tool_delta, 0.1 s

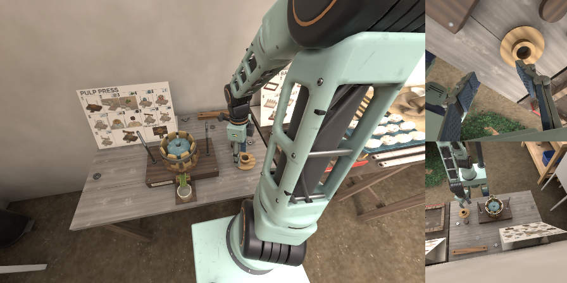R 117 539 362, 15 98 -13, 42 6 90, 72. Base. Camera 668, 0 78 63, 100 0 0

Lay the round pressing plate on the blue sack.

R493542527497515512500 B500500500
